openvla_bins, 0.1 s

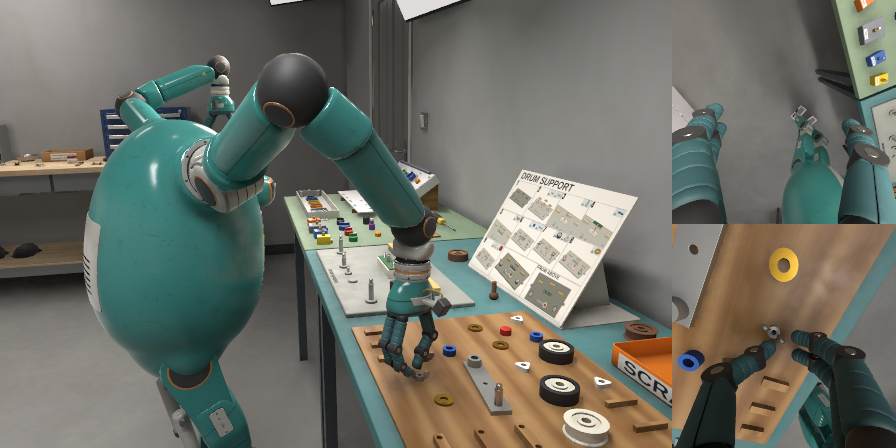R 123 232 882, 0 99 16, -81 9 -58, 16, tips 0 -18 145, 12 16 146, -12 16 146. L -373 -273 1739, 1 97 25, 94 8 -33, 126, tips 0 75 145, 12 -74 147, -12 -74 147. Base. Camera 469, -2 -97 -24

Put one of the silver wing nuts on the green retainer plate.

128 130 128 128 128 128 34 128 128 128 128 128 128 128 128 128 128 128 128 128 128 128 255 128 128 128 128 128 128 128 128 128 128 128 128
